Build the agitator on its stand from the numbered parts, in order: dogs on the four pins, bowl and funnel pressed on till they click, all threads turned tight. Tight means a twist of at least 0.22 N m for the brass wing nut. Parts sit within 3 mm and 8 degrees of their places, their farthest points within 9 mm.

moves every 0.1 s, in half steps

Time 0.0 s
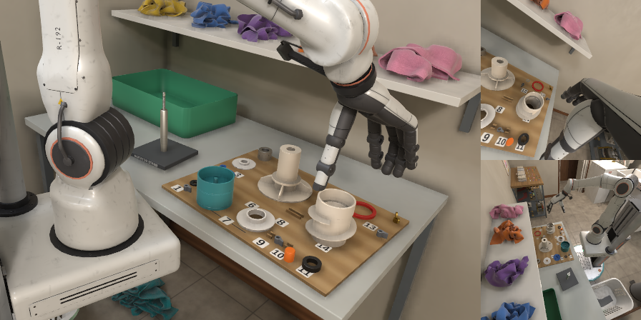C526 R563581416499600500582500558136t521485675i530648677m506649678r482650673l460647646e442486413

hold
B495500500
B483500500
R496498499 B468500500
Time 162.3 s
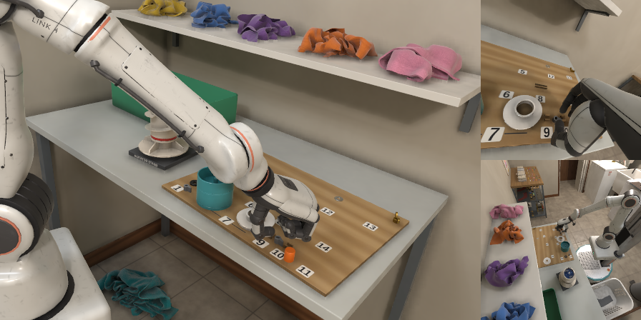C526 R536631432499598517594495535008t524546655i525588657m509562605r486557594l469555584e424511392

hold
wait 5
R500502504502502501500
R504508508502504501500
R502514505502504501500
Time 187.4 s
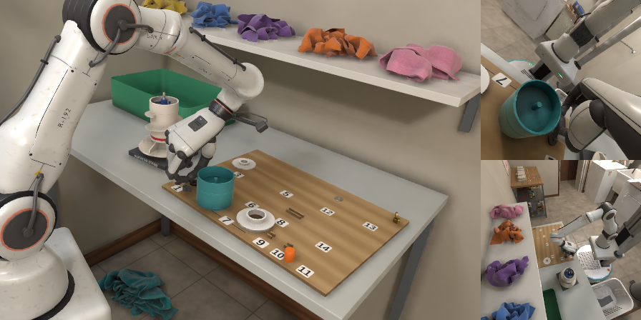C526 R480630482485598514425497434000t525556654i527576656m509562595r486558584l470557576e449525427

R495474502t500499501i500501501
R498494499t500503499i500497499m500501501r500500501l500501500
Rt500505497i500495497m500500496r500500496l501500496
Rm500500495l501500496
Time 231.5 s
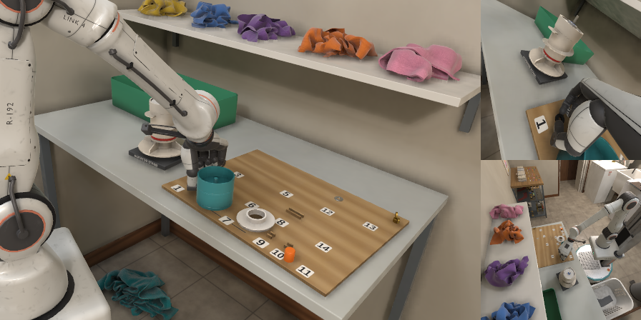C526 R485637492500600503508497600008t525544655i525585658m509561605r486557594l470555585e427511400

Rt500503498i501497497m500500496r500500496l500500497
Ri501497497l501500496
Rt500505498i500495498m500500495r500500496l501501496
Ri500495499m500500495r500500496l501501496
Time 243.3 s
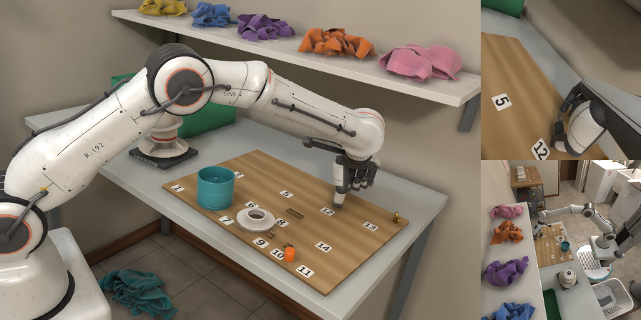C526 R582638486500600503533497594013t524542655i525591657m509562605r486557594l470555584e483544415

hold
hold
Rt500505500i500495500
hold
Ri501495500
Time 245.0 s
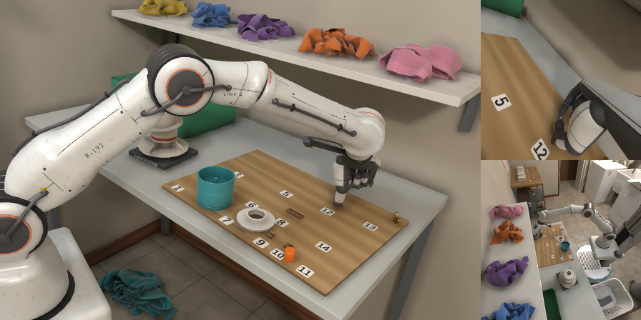C526 R582638486500600503533497594005t524546655i526583657m509562594r486558584l470558576e483544415

R496486500m500501497r499501497l500501497
R493478502
R476470506m500502499r499502498
R454462515
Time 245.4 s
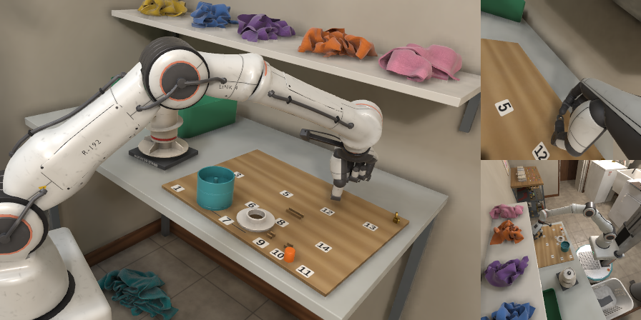C526 R578633487500600503533497594006t524546655i526583657m509563592r486559581l469559574e481541415

R433454526
R418452531
R410454535
R408456534
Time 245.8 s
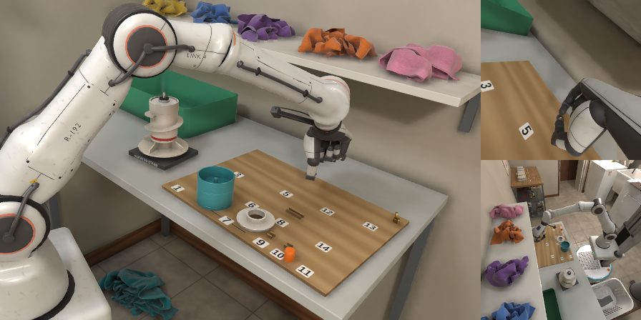C526 R560623494501600503533497594006t524546655i526583657m509564592r486560581l469559574e467530415

R406456535
R406456535
R408458536
R406458535
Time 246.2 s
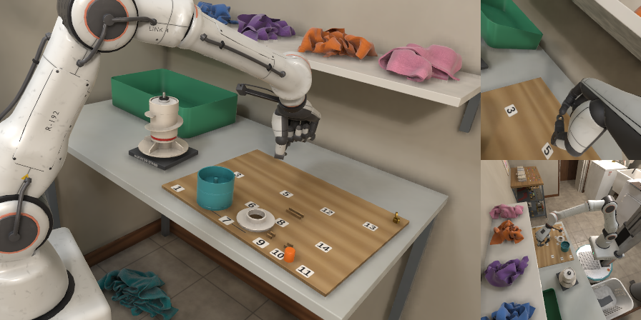C526 R540614502501600503533497594006t524546655i526583657m509564592r486560581l469559574e453521413

R406458535
R406456535
R408458534
R406458535
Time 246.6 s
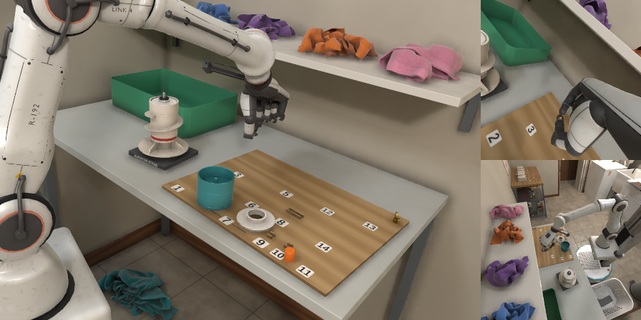C526 R520605510501600503533497594006t524546655i526583657m509564592r486560581l469559574e439515409

R408458536
R406456535
R406458533
R406458533
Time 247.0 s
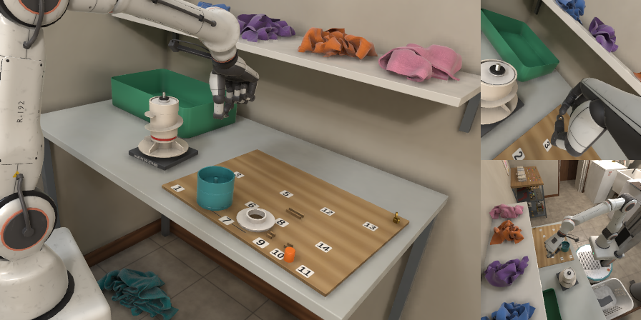C526 R499596518501600503533497594006t524546655i526583657m509564592r486560581l469559574e430512405

R408458534
R406458535
R406460535
R408460534
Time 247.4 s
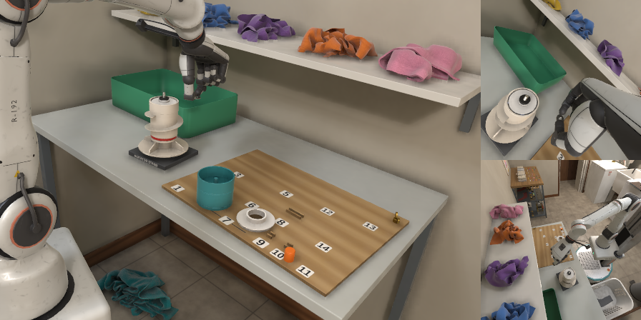C526 R481589526501600502533497594006t524546655i526583657m509564592r486560581l469559574e424511401

R408462534
R412468531500498504500
R424476527
R441484521
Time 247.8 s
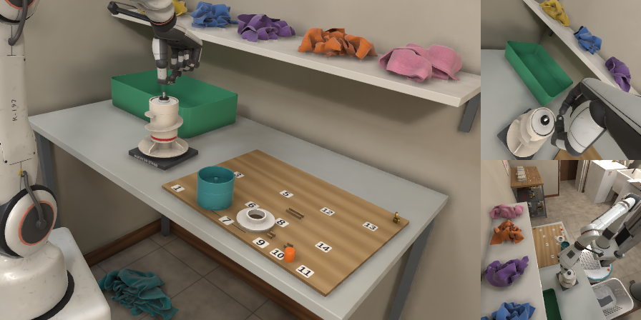C526 R461581534500600502533498595006t524546655i526583657m509564592r486560581l469559574e421511401

R461496513
R483504506
R496506500
hold
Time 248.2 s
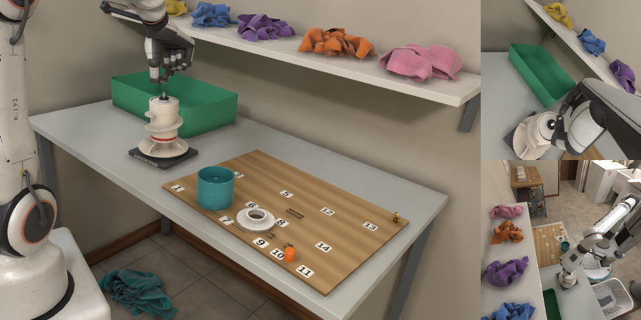C526 R457582535500600502532498595006t524546655i526583657m509564592r486560581l469559574e421511402

hold
hold
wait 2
R501500496
R502500494
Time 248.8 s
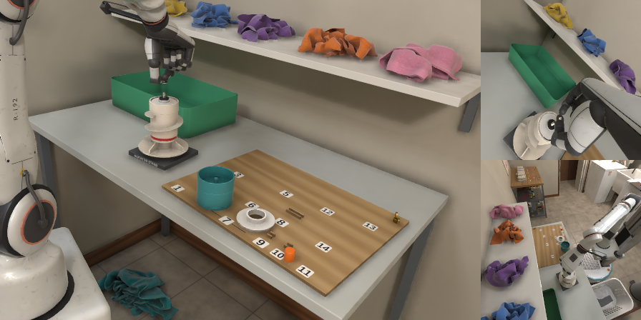C526 R457582535500600503532498595006t524546655i526583657m509564592r486560581l469559574e421511401

hold
hold
R501498498
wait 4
R501512498501500498500
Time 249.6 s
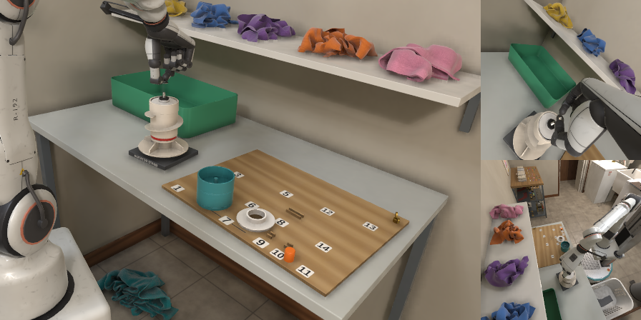C526 R457583535500600503532497595006t524546655i526583657m509564592r486560581l469559574e421511401

R501528498
R501532498501500498500
R501526498
R499522497
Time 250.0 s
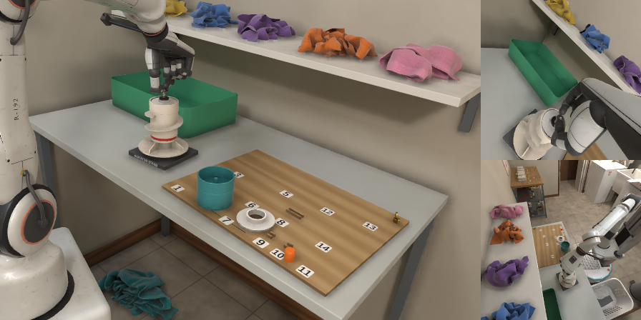C526 R457590535501600503532497595006t524546655i526583657m509564592r486560581l469559574e421511402

R499522497
R501516496
R501512496
R501504498
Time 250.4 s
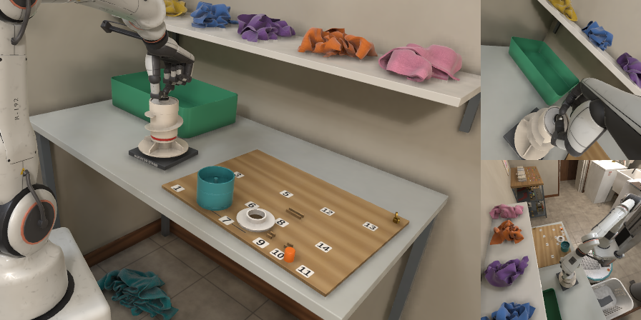C526 R457593535501600503532497595006t524546655i526583657m509564592r486560581l469559574e421511402

hold
hold
hold
R499498497500506500500t501503499i500498499
R501498498500510500500t501500500i500499500
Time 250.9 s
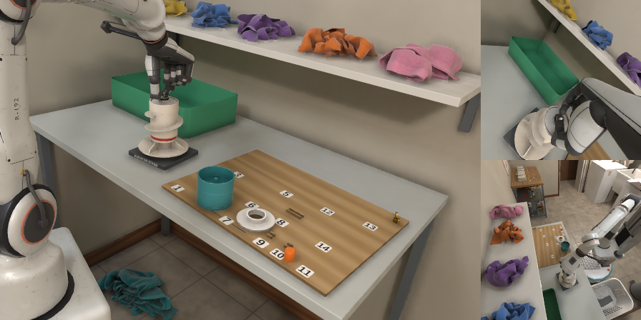C526 R457593535501600503534497594006t524546655i526583657m509564592r486560581l469559574e421511402

R501498496500510500500t500499500i500501500
R501498496501510498500t499498500i500502500
Rt500497500i500504500m500500501r500500501l500500501
Rt500499500i500504500m500499507r500499502l501498505
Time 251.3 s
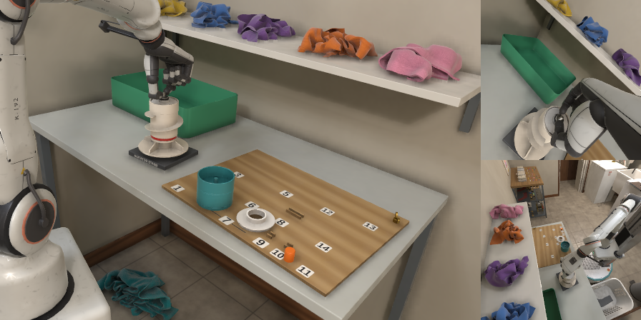C526 R457593535502600503540496592009t524544655i526585657m509564592r486560581l469559574e421511402

Rt500501500i499503500m500498510r501496505l500499505
Rm499499509r500498508l501498507
R501496498m499500506r500499507l501498505
R504490495r500501505l501498504
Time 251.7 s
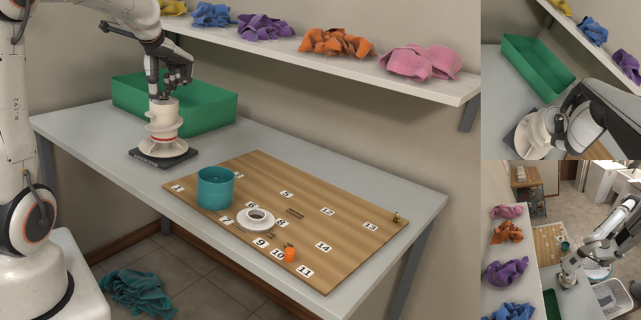C526 R457593535502600503540496592009t524545655i525589657m509562603r486557590l469556582e421511402

R512484492m500500502r500500503l500500502
R535486481i500499499m500500502r500500503l500500502
R560494471500504500500
R579506461499510502500
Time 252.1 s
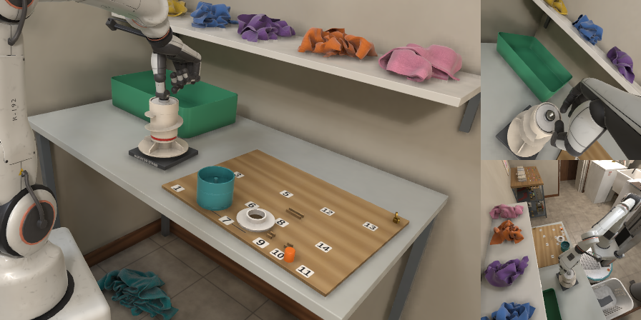C526 R465591532502600503541497591009t524545655i525589657m509561605r486557594l469555585e421511400

R589512456500514500500
R594516454500520500500
R594518454500526500500
R594522454499528497500
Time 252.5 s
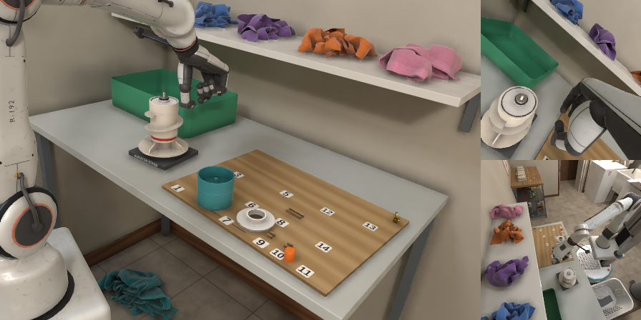C526 R484595522501600503554497584009t524545655i525589657m509561605r486557594l469555585e422511400

R592522453499528497500
R592522453499528497500
R594522454499528497500
R593520456499528497500
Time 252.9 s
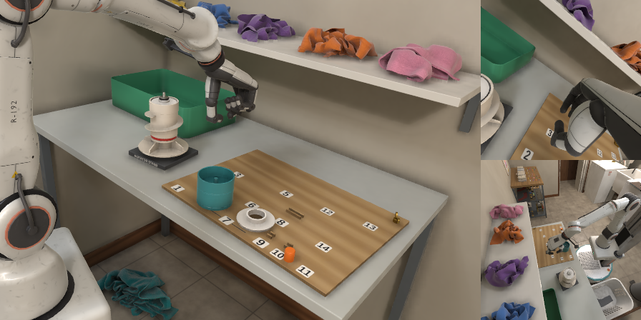C526 R505600512501600502570498571009t524545655i525589657m509561605r486557594l469555585e426512402

R593520456499528497500
R591522455499528497500
R591522455500528496500
R594522454500528496500
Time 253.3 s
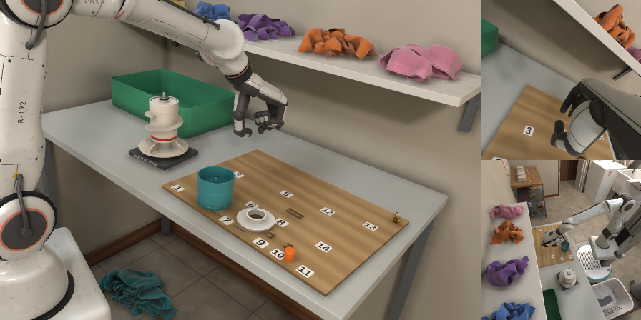C526 R525605503502600502584498555009t524545655i525589657m509561605r486557594l469555585e432513406

R591522455499526497500
R593520456499528497500
R593520456499528497500
R593520456500528496500
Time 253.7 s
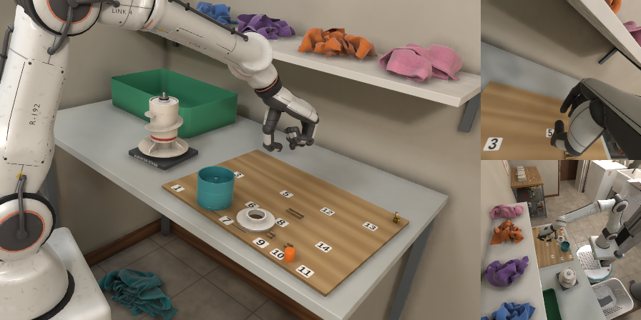C526 R546610493502600501593498537009t524545655i525589657m509561605r486557594l469555585e441516411

R593522456500528496500
R593522456499528497500
R593520456499528497500
R591520455500528496500
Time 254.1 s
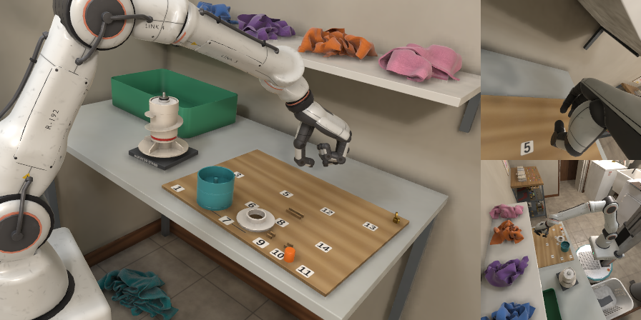C526 R566615483502600500599498517009t524545655i525589657m509561605r486557594l469555585e452521415

R591520455500528496500
R593522456499528497500
R593522458499528497500
R593524458500526496500
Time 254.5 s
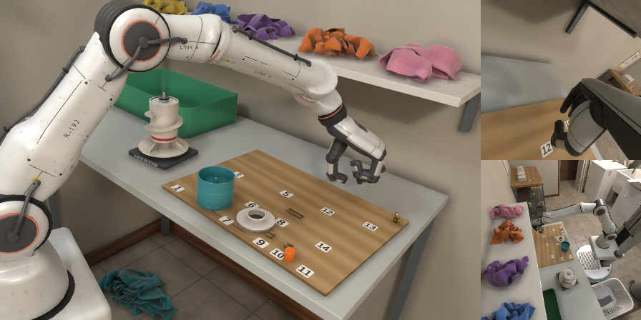C526 R587620474502600500600498496009t524545655i525589657m509561605r486557594l469555585e466530419

R593526458500524496500
R586526459499518497500
R580526464499512497500
R562526472
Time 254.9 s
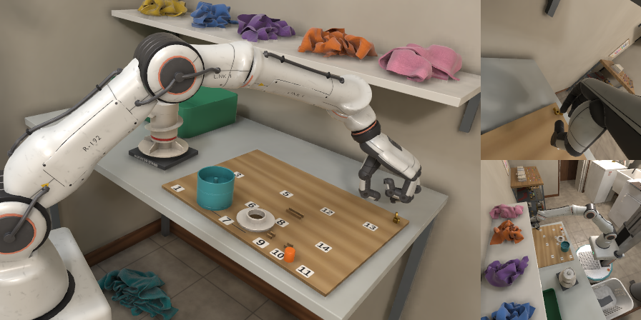C526 R606626464502600499598498482009t524545655i525589657m509561605r486557594l469555585e479543421

R541524481500502496500
R521516491
R507510498
hold
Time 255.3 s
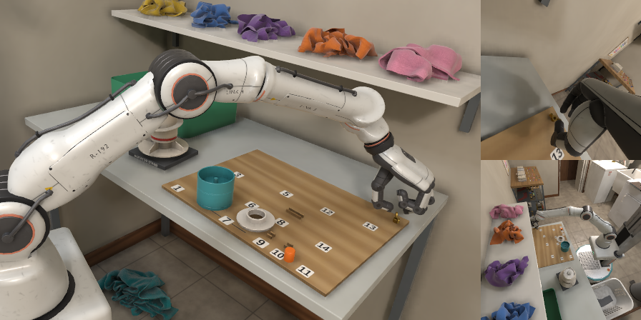C526 R612631462503600499598497481009t524545655i525589657m509561605r486557594l469555585e483547421

hold
hold
R500498500
hold
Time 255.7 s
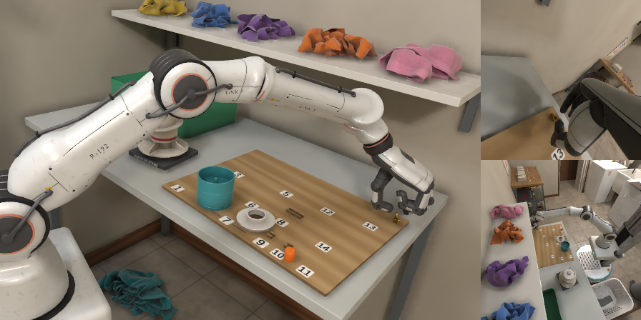C526 R612631462504600499598496481009t524545655i525589657m509561605r486557594l469555585e483547421

hold
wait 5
R496498500
hold
hold
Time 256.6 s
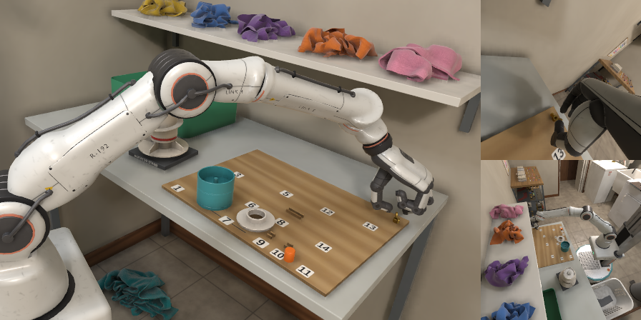C526 R612631462504600499598496481009t524545655i525589657m509561605r486557594l469555585e483547421

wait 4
R504502501
R509508504501500503500
R509518504
R504524500
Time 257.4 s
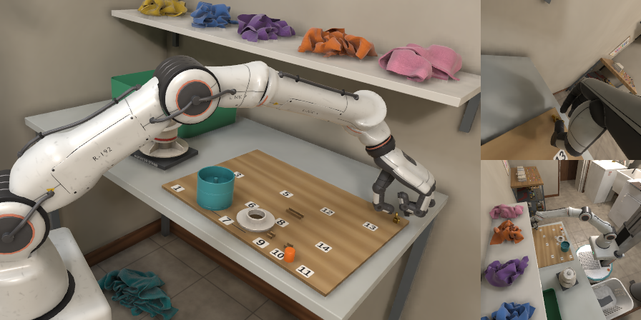C526 R613634463502600499598498481009t524545655i525589657m509561605r486557594l469555585e485551422

R498518499502500501500
R498510499
hold
hold
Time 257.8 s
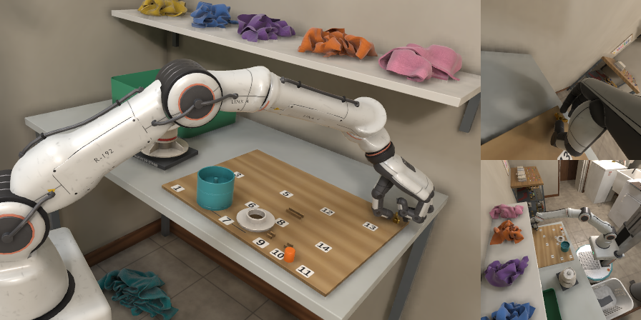C526 R613637463502600500598498481009t524545655i525589657m509561605r486557594l469555585e486552422

hold
Rt500503500i500497500
Rt500505500i501495500
hold
Rt500503500i501495500
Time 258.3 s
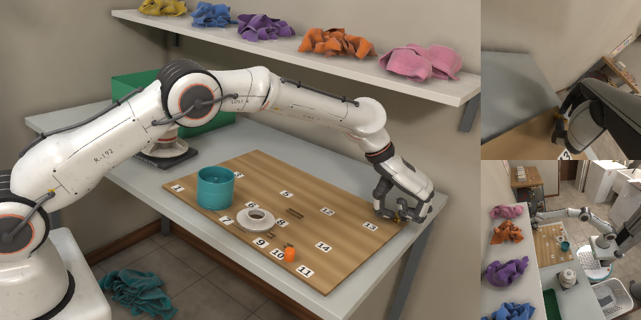C526 R613637463502600500598498481003t524549655i526585657m509562605r486557594l469555585e486551422

Rt500502500i500495500
Rt500502500i500495500
Rt500503500i500495500
Rt500500499i500498499
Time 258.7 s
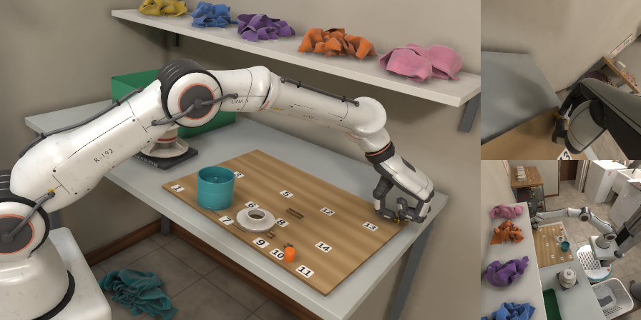C526 R613637463502600500598498481000t524551656i526581658m509562605r486557594l469555585e486551422

Rt501503497i501496497m500500497r500501497l501500497
Rm500499495r500500496l501501496
Rt501505498i501496498r500500496
Rt500504499i500497499m500500495r500500496l501501496
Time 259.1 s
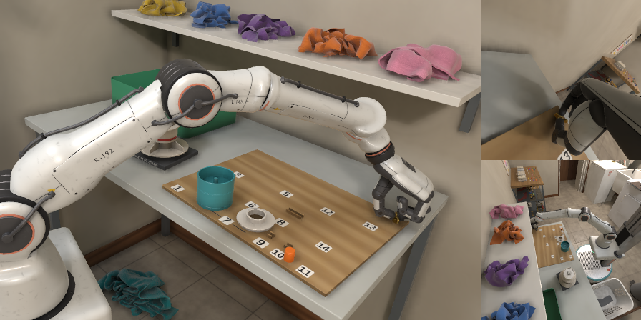C526 R613637463502600500598498481000t525550655i526580657m509561600r486557590l470556581e486552422

Rm500500496r500500496
Rm500501497r500501497l500501497
hold
hold
R498494499
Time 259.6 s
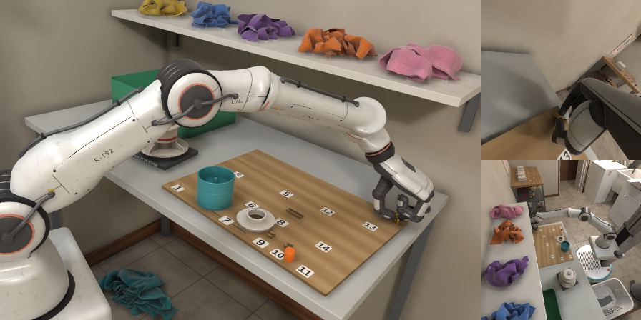C526 R613637463502600500598498481000t524550655i526581657m509562597r486558586l470558578e486551422

R498490499
R494482500
R486474503
R465466515500496500500
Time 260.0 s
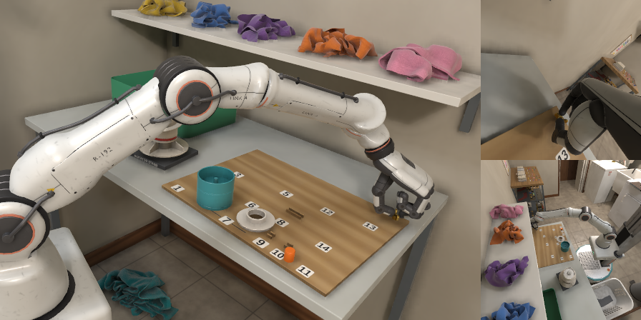C526 R612634463502600500598498481000t524550655i526581657m509562597r486558586l470558577e485549422

R443462526500492500500
R425460534500484500500
R416460537500474500500
R419464534500468500500i501496498m500501499r499501499
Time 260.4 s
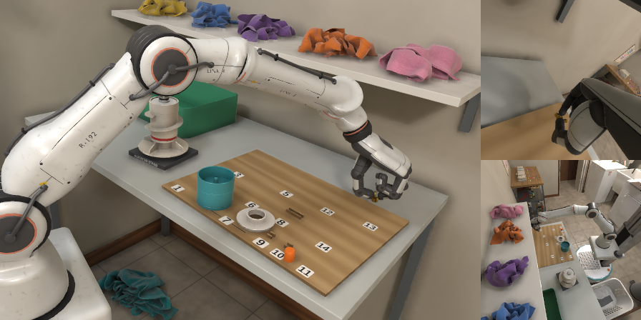C526 R597626470503600500600497494000t524550655i526581657m509562597r486558586l470558577e473536420

R424470531499464502500t500504498m500501498r499501498l500500499
R429474531499462502500t500505498i501495498m500501497r499501497l500500498
R431474530501464503500m500500497r500501497l500501497
R429472531501464503500i501495497m500501496r500501497l501501497
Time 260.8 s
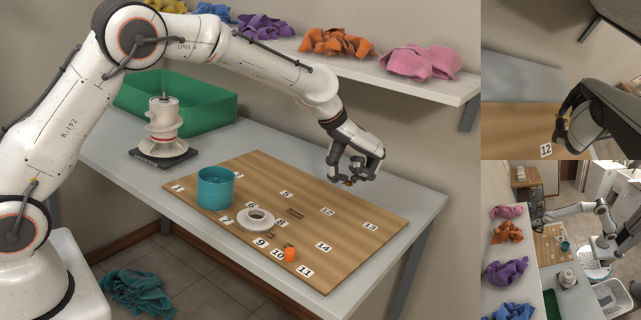C526 R581620477503600500598497521000t524550655i526581657m509563593r486559583l469558575e462526416

R429472531501462503500r500501497
R429474531501462503500m500501497r500502498l500501498
R431474530501462503500
R431474532501462503500
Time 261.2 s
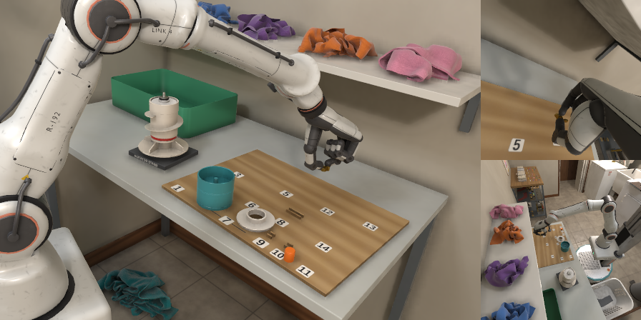C526 R566614484503600500588497547001t524550655i526580657m509564590r486561580l469559573e453520412

R429472531503462503500
R429474531503462503500
R429474531501462503500
R431474532501462503500
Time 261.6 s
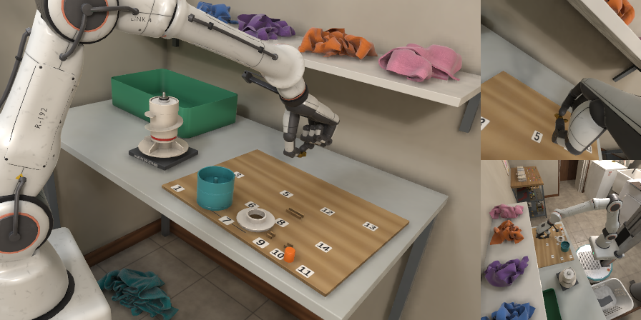C526 R550609492502600501571497570001t524550655i526580657m509564589r486561580l469560573e446517409

R431472532501464503500
R431474532501464503500
R429472531501462503500
R431474532501462503500
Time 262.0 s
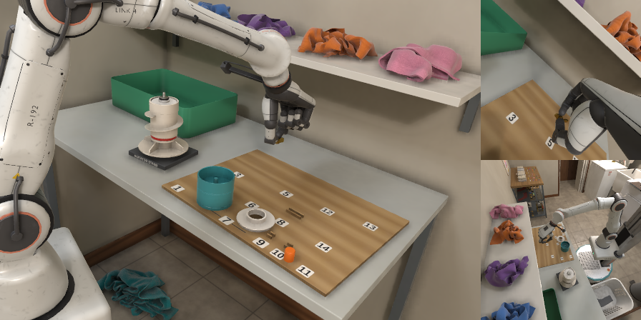C526 R535604499502600501549498587001t524550655i526580657m509564589r486561580l469560573e441515407

R428472533501462503500
R429474531501462503500
R431472532503462503500
R431472532501462503500
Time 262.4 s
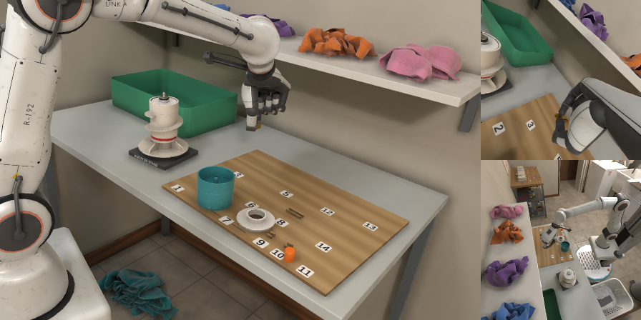C526 R520598506502600502523497597001t524550655i526580657m509564589r486561580l469560573e437514407

R431472532500462504500
R431474532500462504500
R431474532501462503500
R431472532501462503500
